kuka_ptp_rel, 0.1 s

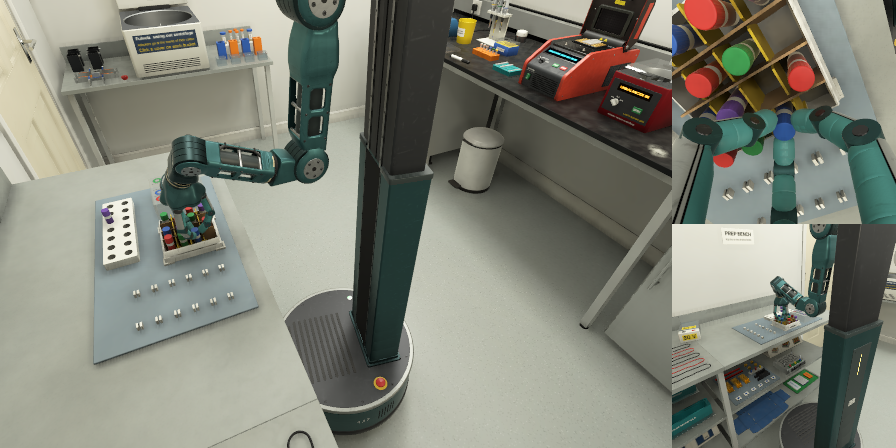R joints -15 -1 118 -36 -96 -125, 394 19 72, 0 0 -100, -65 76 0, 13, tips 0 -15 152, 13 8 152, -12 7 152. Torso joints 775. Base. Camera 238 793 705, -19 -73 -65, -97 25 0

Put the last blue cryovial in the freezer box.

PTP_REL {A1 0.03, A2 -0.03, A3 -0.02, A4 0.11, A5 0.16, A6 -0.18}
GRIP(0.5)
SET_thumb({thumb_x 0.0, thumb_y -1.6, thumb_z 1.2})
SET_index({index_x 2.2, index_y 1.1, index_z 2.1})
SET_middle({middle_x -2.1, middle_y 1.2, middle_z 1.6})
